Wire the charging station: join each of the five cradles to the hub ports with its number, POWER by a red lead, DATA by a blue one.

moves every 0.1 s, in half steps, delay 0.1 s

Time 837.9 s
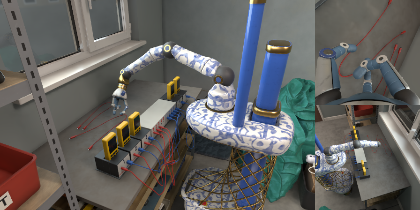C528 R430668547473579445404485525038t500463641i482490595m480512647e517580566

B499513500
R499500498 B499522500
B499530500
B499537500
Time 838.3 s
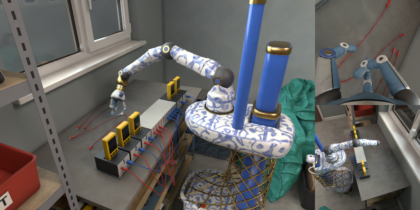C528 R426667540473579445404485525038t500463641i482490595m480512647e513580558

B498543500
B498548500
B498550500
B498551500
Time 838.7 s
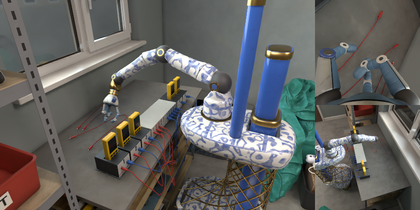C528 R418668521473579445404485525038t500463641i482490595m480512647e505580540

B498550500
B498548500
B498544500
B498538500
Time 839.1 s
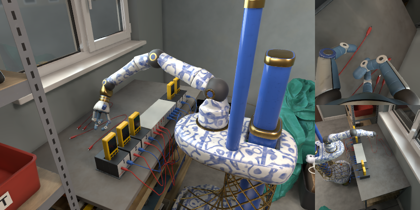C528 R409668502473579445404485525038t500463641i482490595m480512647e496580521

B499531500
B499523500
B500514500
hold
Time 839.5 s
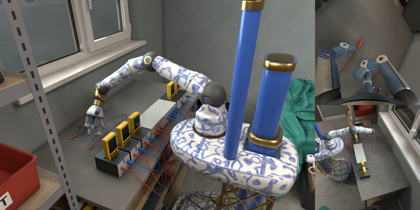C528 R404668492473579445404485525038t500463641i482490595m480512647e491580511

hold
hold
hold
hold
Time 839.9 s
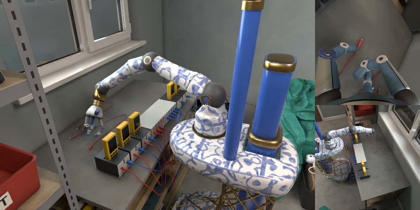C528 R404668492473579445404485525038t500463641i482490595m480512647e491580511

Rm510494499
hold
Rm511494499
Rm510494497
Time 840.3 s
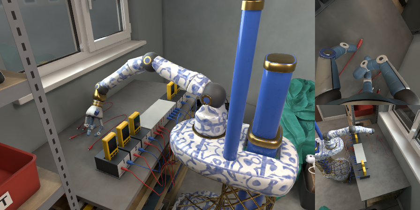C528 R404668492473579445404485525031t500463641i482490595m489506646e491580511

hold
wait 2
Rt500499500
hold
hold
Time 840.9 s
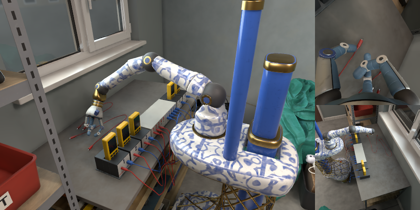C528 R404668492473579445404485525026t500463641i482490595m496502644e491580511

R498516489500502500500
R495532475500506500500
R492542472500508500500
R493544474500506500500
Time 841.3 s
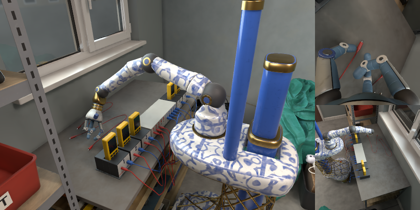C528 R403673488471579446405485528026t500462641i482490595m496502644e490582510

R496540483500504500500
R497532490
R499524496
R500518500
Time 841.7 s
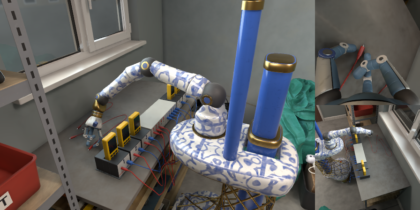C528 R402681486470579446406485530026t500462641i482490595m496502644e488587510

R501512502
R501508502
R500504500t500501500
Rt500503498
